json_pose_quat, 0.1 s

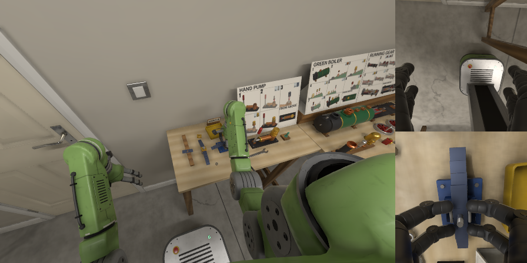R 502 -315 33, -1 0 -100, 100 -3 -1, 15, tips 18 -17 130, 18 14 130, -18 15 131, -18 -16 131. L 402 221 94, 0 0 -100, 0 -100 0, 126, tips 18 74 147, 18 -74 147, -18 -74 147, -18 74 147. Base. Camera 106 -23 700, 61 -19 -77, -30 -95 0
{"right": {"position": [0.502, -0.315, 0.033], "rotation": [0.002, -0.717, -0.697, 0.003], "gripper": 0.015, "thumb": [0.018, -0.017, 0.130], "index": [0.018, 0.014, 0.130], "middle": [-0.018, 0.015, 0.131], "ring": [-0.018, -0.016, 0.131]}, "left": {"position": [0.402, 0.221, 0.094], "rotation": [0.000, -1.000, 0.000, 0.001], "gripper": 0.126, "thumb": [0.018, 0.074, 0.147], "index": [0.018, -0.074, 0.147], "middle": [-0.018, -0.074, 0.147], "ring": [-0.018, 0.074, 0.147]}, "base": [0.000, 0.000, 0.000]}

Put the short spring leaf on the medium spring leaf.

{"right": {"position": [0.502, -0.314, 0.035], "gripper": 0.021, "thumb": [0.018, -0.021, 0.130], "index": [0.018, 0.018, 0.130], "middle": [-0.018, 0.018, 0.131], "ring": [-0.018, -0.020, 0.131]}}
